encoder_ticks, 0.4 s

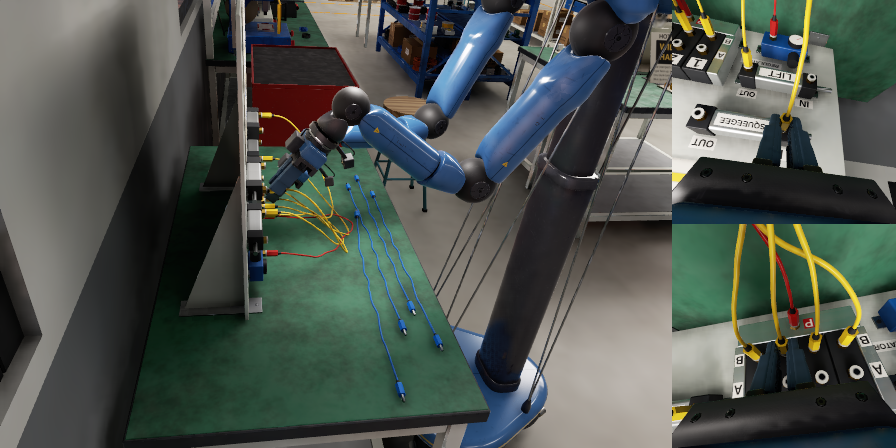R joints -19 20 77 -13 -60 22, 672 -63 119, 63 0 -78, 1 100 0, 13. L joints -5 23 102 -3 -86 4, 672 173 277, 63 0 -77, 0 100 0, 13. Torso joints 804. Base. Camera 730 1107 783, -17 -83 -54, -99 15 7
1836,2278,2920,1895,1362,2296,13,1987,2307,3209,2012,1072,2096,13,804,0,0,2048

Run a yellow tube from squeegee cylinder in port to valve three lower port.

1845,2308,2867,1894,1395,2294,0,1991,2330,3164,2016,1100,2095,0,804,0,0,2048
